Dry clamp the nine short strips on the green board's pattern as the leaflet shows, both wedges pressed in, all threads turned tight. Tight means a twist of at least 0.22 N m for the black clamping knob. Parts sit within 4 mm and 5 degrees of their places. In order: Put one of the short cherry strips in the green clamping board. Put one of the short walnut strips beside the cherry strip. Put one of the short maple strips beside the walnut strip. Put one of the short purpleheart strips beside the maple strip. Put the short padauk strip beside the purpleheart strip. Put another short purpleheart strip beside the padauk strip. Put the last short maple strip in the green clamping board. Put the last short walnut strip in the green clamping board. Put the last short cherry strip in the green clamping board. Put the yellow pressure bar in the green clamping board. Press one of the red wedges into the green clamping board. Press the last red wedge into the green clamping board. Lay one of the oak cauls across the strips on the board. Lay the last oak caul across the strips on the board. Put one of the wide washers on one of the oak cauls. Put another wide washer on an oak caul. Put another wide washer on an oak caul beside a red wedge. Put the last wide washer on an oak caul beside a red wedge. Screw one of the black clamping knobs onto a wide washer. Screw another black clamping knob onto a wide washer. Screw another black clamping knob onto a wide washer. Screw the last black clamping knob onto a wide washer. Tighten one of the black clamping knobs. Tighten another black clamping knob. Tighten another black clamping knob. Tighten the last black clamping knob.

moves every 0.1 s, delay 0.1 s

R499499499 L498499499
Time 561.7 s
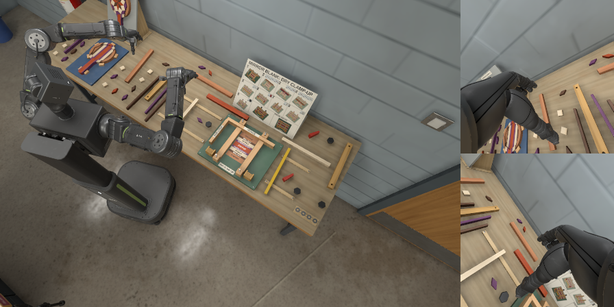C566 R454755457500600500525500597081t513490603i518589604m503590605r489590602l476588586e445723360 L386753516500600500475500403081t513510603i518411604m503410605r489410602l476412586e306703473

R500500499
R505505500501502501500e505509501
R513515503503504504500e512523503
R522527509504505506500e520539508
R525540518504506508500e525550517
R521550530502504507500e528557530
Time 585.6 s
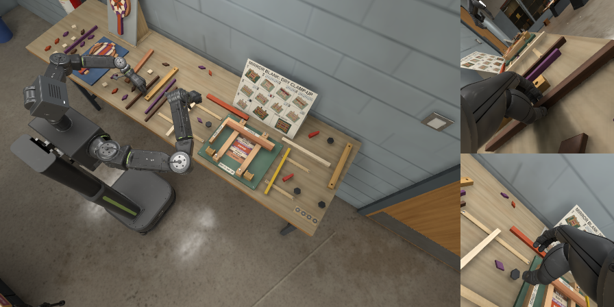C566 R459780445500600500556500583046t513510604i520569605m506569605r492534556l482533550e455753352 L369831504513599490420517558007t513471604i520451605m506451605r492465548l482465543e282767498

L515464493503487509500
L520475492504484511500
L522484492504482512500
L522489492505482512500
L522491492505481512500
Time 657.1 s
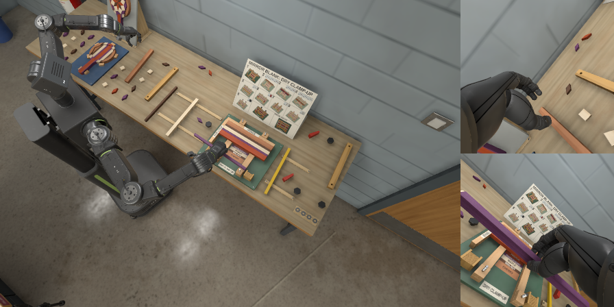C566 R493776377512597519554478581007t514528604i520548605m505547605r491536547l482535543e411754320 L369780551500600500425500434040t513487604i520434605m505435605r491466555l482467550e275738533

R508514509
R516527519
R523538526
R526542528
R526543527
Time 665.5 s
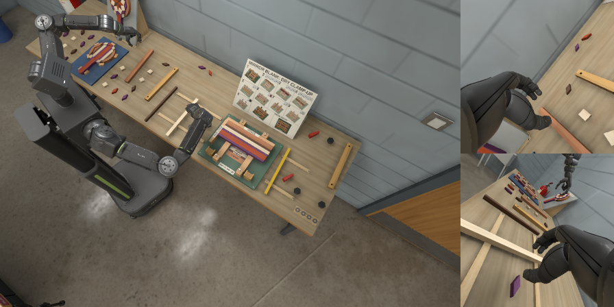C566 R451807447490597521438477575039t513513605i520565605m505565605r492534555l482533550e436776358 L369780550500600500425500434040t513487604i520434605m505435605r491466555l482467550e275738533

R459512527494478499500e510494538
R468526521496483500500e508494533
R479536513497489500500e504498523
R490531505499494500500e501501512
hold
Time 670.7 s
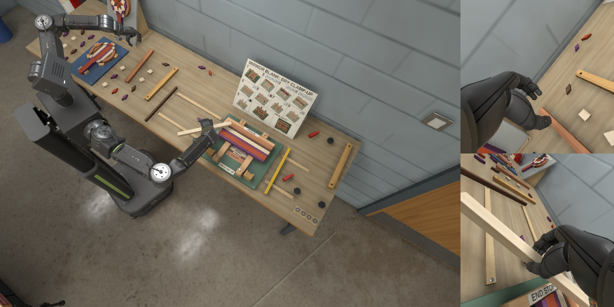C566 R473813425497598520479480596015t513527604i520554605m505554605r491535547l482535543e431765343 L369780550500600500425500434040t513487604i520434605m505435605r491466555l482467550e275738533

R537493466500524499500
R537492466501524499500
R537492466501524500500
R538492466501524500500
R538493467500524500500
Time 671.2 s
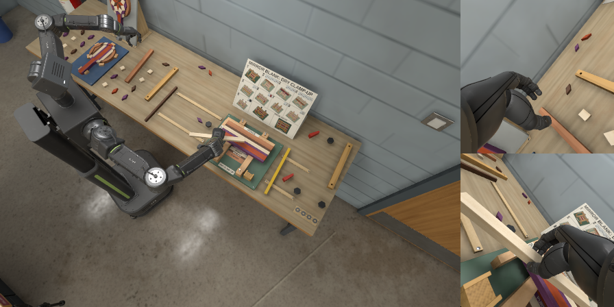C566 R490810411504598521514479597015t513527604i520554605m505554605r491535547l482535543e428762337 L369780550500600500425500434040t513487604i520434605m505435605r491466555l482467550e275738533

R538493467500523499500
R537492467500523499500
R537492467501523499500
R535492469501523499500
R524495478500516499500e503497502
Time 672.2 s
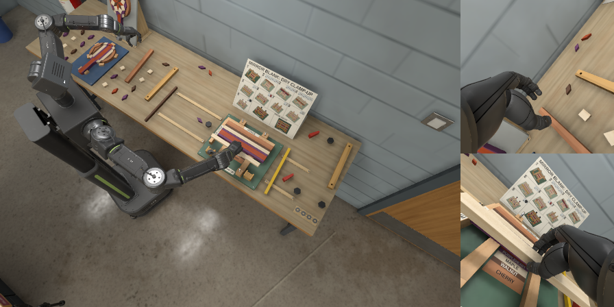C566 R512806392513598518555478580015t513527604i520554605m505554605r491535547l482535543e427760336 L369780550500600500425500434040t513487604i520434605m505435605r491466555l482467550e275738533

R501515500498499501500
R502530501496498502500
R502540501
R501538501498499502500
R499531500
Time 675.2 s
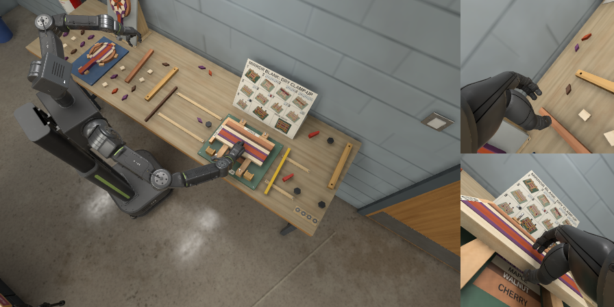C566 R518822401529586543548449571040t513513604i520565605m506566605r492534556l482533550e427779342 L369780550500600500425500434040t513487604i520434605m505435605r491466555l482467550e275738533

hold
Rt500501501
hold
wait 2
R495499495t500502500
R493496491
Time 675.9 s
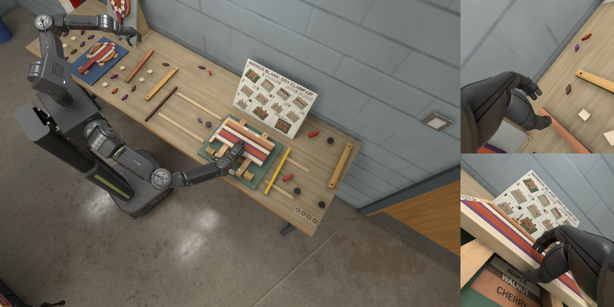C566 R518822402529586542548448571041t513512605i520565605m506566605r492534556l482533550e427780343 L369780550500600500425500434040t513487604i520434605m505435605r491466555l482467550e275738533

R492484489e493493486
R492470491e495485484
R492458495500499500500t500500499e495476483
R490452502500497500500t500503499i500497500m500497500e497471485
R477461514498491500500i500499500m500499500e497472487
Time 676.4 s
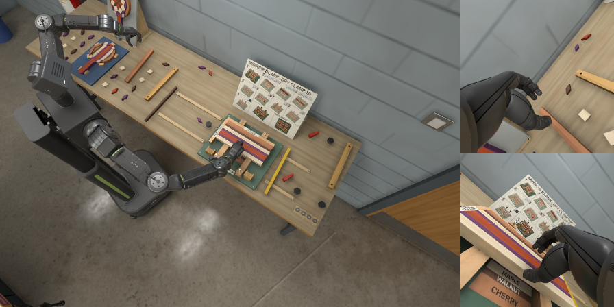C566 R516814398529586542548448571039t513514605i520565605m506566605r492534556l482533550e425775337 L369780550500600500425500434040t513487604i520434605m505435605r491466555l482467550e275738533

R462475527496486499500t500510499i500496499m500496499r500500498l500500499
R451489535495481499500t500501500i500499500m500499500r500500499l501500500
R446497539495479499500t500507499i500495499m500496499l501500499
R444500540495478500500t500497501i500500501m500499501r500500501l500500501
R443502541495478500500
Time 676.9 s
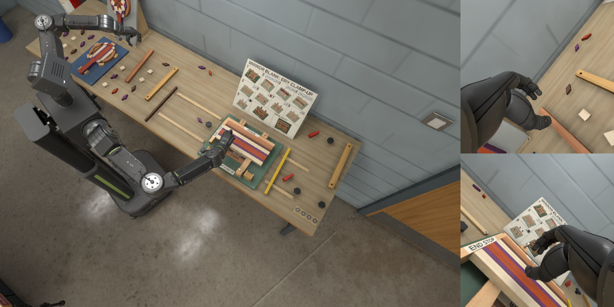C566 R498804411521588542530453583027t513521604i520560605m506561604r492533555l482533549e423764332 L369780550500600500425500434040t513487604i520434605m505435605r491466555l482467550e275738534

R444501540495478499500l500500501
R444501540495478499500
R444501540495477499500
R443501541495477500500
R444501541495478500500e510519518
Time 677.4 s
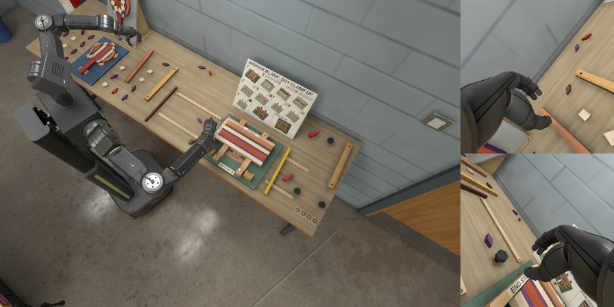C566 R476805427510591540504459591032t513517605i520562606m506562606r492533556l482533550e424766333 L369780550500600500425500434040t513487604i520434605m505435605r491466555l482467550e275738534

R444501542495478499500e512520523
R444501542495478499500
R444501542495478499500
R444501541495478499500
R444501541495478499500
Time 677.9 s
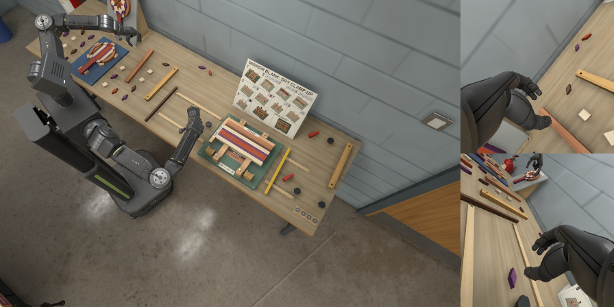C566 R452806444499594534473467591032t513517605i520562606m506562606r492533556l482533550e429774343 L369780550500600500425500434040t513487604i520434605m505435605r491466555l482467550e275738534

R444501541494478499500
R444500541494479499500
R444500541495479499500e511515556
R444500541495479499500
R444501540495479499500
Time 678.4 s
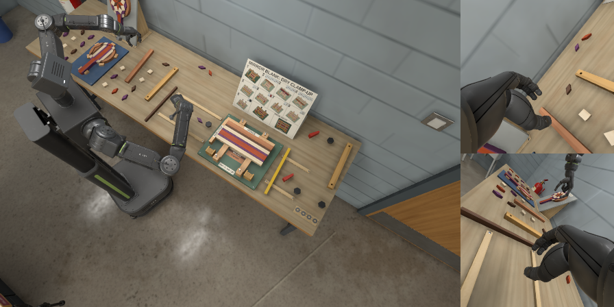C566 R428807462491597524445475580032t513517605i520562606m506562606r492533556l482533550e435784363 L369780551500600500425500434040t513487604i520434605m505435605r491466555l482467550e275738533

R445503540495479499500
R447510538495480500500e500501561
R453520534496482500500e496501555
R466533524497487499500e493507538
R479541514499492499500e489515522
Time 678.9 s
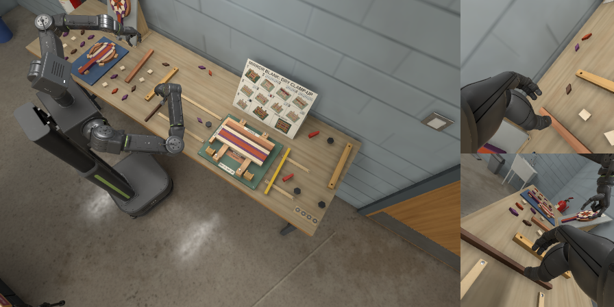C566 R404812481486598511421482559032t513517605i520562606m506562606r492533556l482533550e435787393 L369780551500600500425500434040t513487604i520434605m505435605r491466555l482467550e275738533

R490533505
hold
hold
R500501498500500500500
R500500499
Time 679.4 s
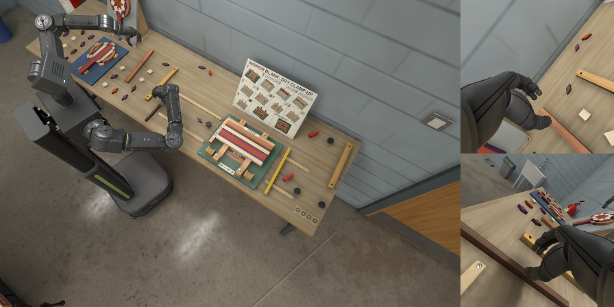C566 R400822483486599510419483555032t513517605i520562606m506562606r492533556l482533550e433791395 L369780551500600500425500434040t513487604i520434605m505435605r491466555l482467550e275738533

hold
R500501499
R501510498
R502520497501501501500t500504500i500496500m500497500
R502525498t500506500i500493500m500494500
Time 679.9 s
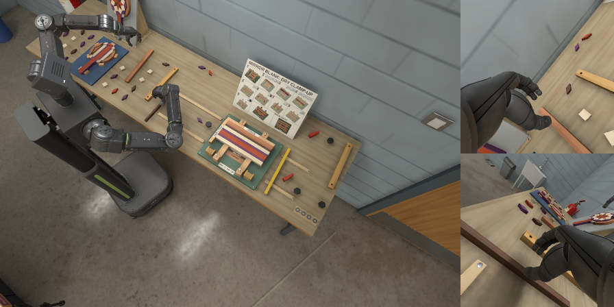C566 R400823483486599509418483555032t513517605i520562606m506562606r492533556l482533550e433791395 L369780551500600500425500434040t513487604i520434605m505435605r491466555l482467550e275738533

R501525498t500506500i500493500
R500521498t500505500i500494500m500494500
R500516498t500504499i500497499m500498499
R500510499t501511497i499494498m500494498r500500498l500500498
Rt500501500i500499500m500499500r500501500l501500500
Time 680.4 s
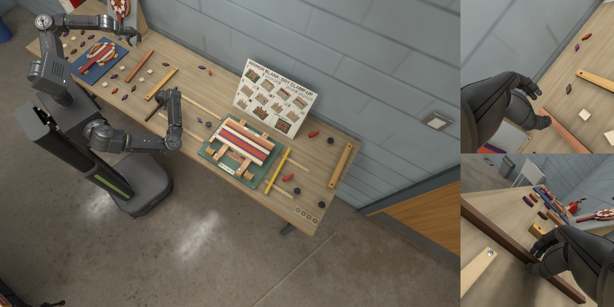C566 R400833483485598510419482556016t513525605i520553606m506554605r492533556l482533550e430795394 L369780551500600500425500434040t513487604i520434605m505435605r491466555l482467550e275738533

R499501499
Rt499500500i500499500m499500500l500500501
Rt501510497i499494498m499495498r500500498l500500498
Rt502518493i499491496m500491496
Rt502518493i499491497m500491497r500500498
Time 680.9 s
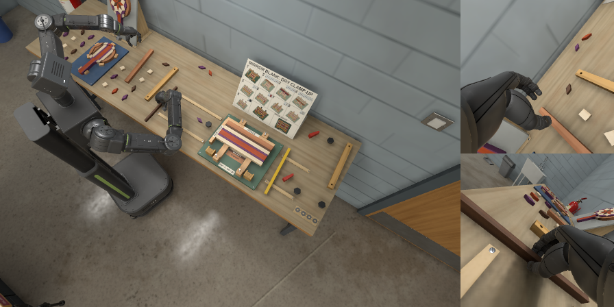C566 R400834483485598510419482556010t513529604i519551605m505551604r492534555l482533550e430796394 L369780551500600500425500434040t513487604i520434605m505435605r491466555l482467550e275738533

Ri499491497r500500498l501500498
Rr500500498
Rr500500498l500500498
Rr500500498l500500498
hold
Rm499492496r500500498l500501498
R500496498
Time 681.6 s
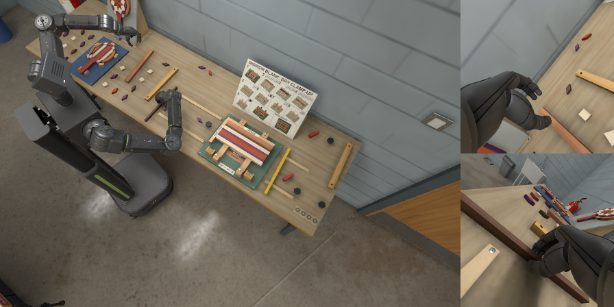C566 R400834483485598510419482556007t513530603i520550605m505550605r492534551l482533545e430796394 L369780551500600500425500434040t513487604i520434605m505435605r491466555l482467550e275738533

R503481496500501500500r500500498
R509465491500503500500
R521461481500509500500
R534466470500514500500e515480460
R544477460501518500500r500501499l500501499
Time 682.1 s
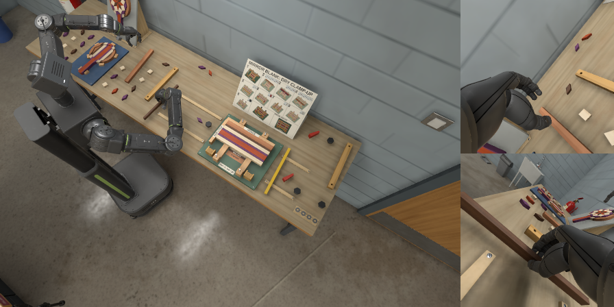C566 R405824479486598511423482561007t513530603i520550605m504550604r492534548l482534544e434791386 L369780551500600500425500434040t513487604i520434605m505435605r491466555l482467550e275738533

R549485456501520500500
R551491454501521501500
R551493454500521501500
R551493454500521500500r499501499
R551492455500521500500
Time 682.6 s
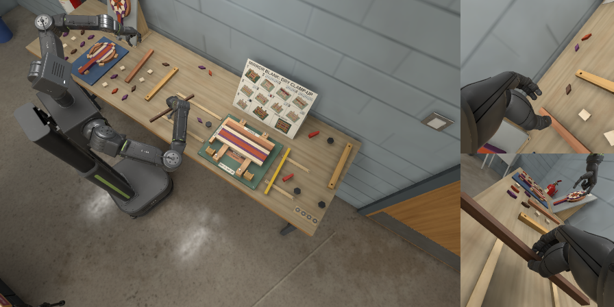C566 R426818461490598516445481581007t513530603i520550605m504550604r492535547l482535543e434783361 L369780550500600500425500434040t513487604i520434605m505435605r491466555l482467550e275738533

R551492455501521500500
R551492455501522500500e490472458
R551493454500522500500
R551493454500522500500
R551493455501521500500
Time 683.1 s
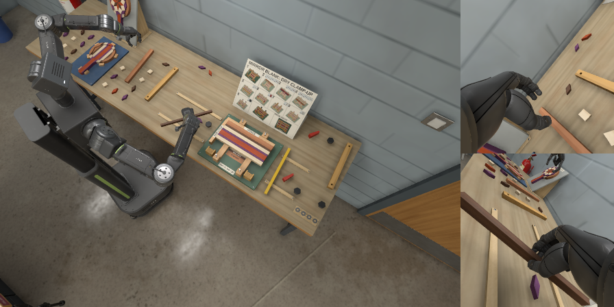C566 R449815441495598520474480594007t513530603i520550605m504550604r491536547l482535543e430772342 L369780550500600500425500434040t513487604i520434605m505435605r491466555l482467550e275738533

R551492455501521500500
R551492455501521500500
R551492455500522500500
R551492455500522499500
R551492455500522499500
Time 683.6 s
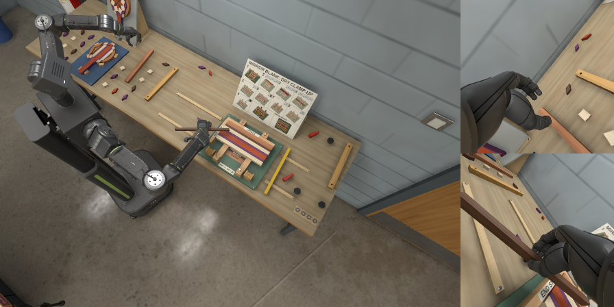C566 R469812424500598522502478598007t513530603i520550605m504550604r491536547l482535543e426764334 L369780550500600500425500434040t513487604i520434605m505435605r491466555l482467550e275738533

R550493455500522499500
R550492455500522500500
R550492455501522500500
R550492455501521500500t500517494r500501500
R550493456500521500500
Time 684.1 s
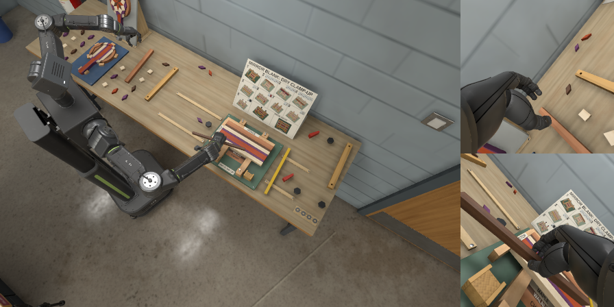C566 R495809402508597521536477590007t513530603i520550605m504550604r491536547l482535543e424760331 L369780550500600500425500434040t513487604i520434605m505435605r491466555l482467550e275738533

R547493458500520500500
R532495471500515499500
R515497485
hold
R499499500
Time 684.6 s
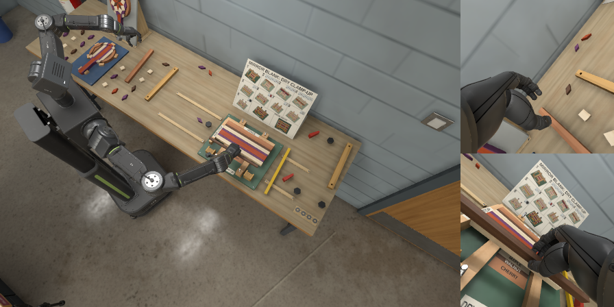C566 R510807389512597520555477580007t512530604i520549605m504550604r491536547l482535543e425762333 L369780550500600500425500434040t513487604i520434605m505435605r491466555l482467550e275738533

hold
hold
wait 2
R498499501t502518493
hold
hold
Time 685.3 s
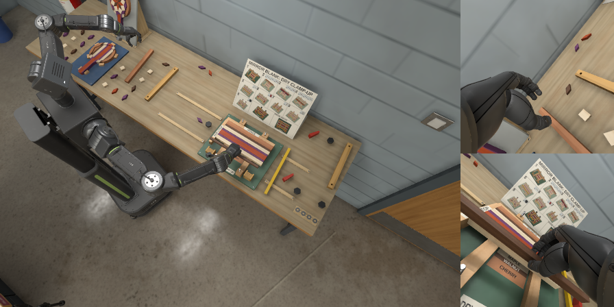C566 R510807389513597519555477580007t512530604i520549605m504550604r491536547l482535543e425762333 L369780550500600500425500434040t513487604i520434605m505435605r491466555l482467550e275738533

hold
R500514500495500503500
R501528499491500506500
R502538500491500506500
R501538500494500504500e507514514
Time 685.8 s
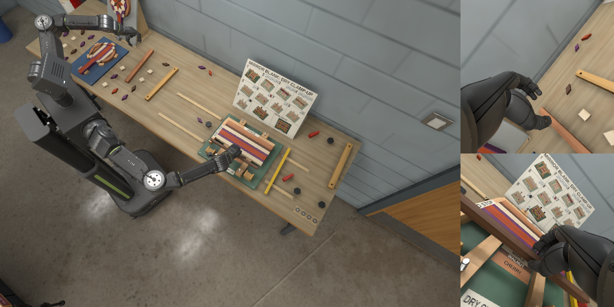C566 R510813389509599513556484581007t513530604i520549605m504550604r491536547l482535543e426764335 L369780550500600500425500434040t513487604i520434605m505435605r491466555l482467550e275738533

R499531500
R497522500
R495513501
R495507502t501514495i499494498m500494498
Rt500505498i500498499m500498499
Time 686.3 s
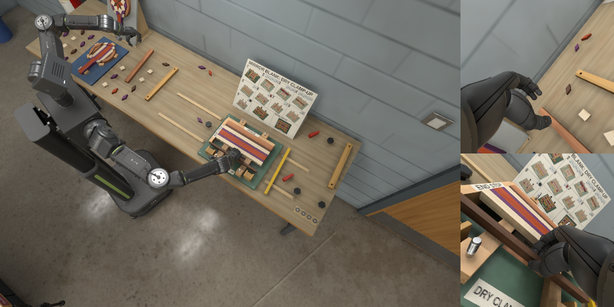C566 R510824389506599510556488582007t513530604i520549605m504550604r491536547l482535543e428769339 L369780550500600500425500434040t513487604i520434605m505435605r491466555l482467550e275738533

Rt500499500i500501500m500501500
Rt500499500i500501500m500501500
Rt500498500i500502500m500502500
Rt500498500i500502500m500502500
Rt500498500i500503500m500502500
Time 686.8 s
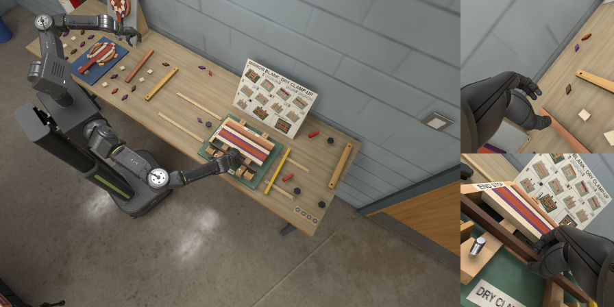C566 R509825390506599510556488582013t512527604i520552605m504552605r491536547l482535543e428769339 L369780550500600500425500434040t513487604i520434605m505435605r491466555l482467550e275738533

Rt500497500i500501500r500500501l500500501
R498498500501500499500t501496500i500503500m500503500r500498503l500499503
R498497500507500496500t501493500i500506500m501507500r500497504
R498496499512500492500t500497500i500503500m501503500r500500504l501499504
R499496498516500489500t500493500i500507500m501507500r500500503l500500503
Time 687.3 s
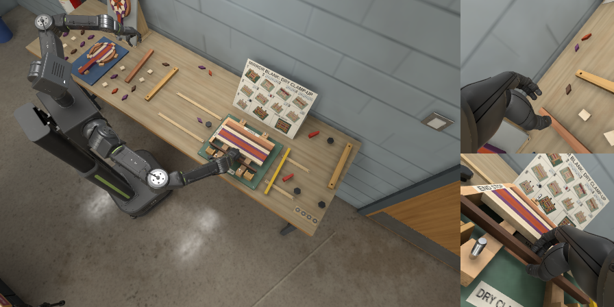C566 R509824390509599514556483581024t513521604i520557605m505558605r491534550l482534546e427768338 L369780550500600500425500434040t513487604i520434605m505435605r491466555l482467550e275738533

R499495498518500487500t500492500i500508500m500507500
R500495499519500487500r500500502l500500501
R500496500518500488500l500500501e490517494
R504497505513500491500r500500502e493523501
R508498511508501494500e499526509
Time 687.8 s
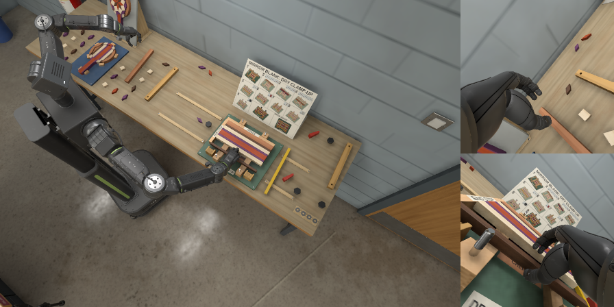C566 R510822391527588540549452573040t513513604i520566605m505565605r491534554l481534549e423772333 L369780550500600500425500434040t513487604i520434605m505435605r491466555l482467550e275738533

R512499517e505524516
R513499520r500499501e508521520
R511499518
R507498514
R503498508l501499501
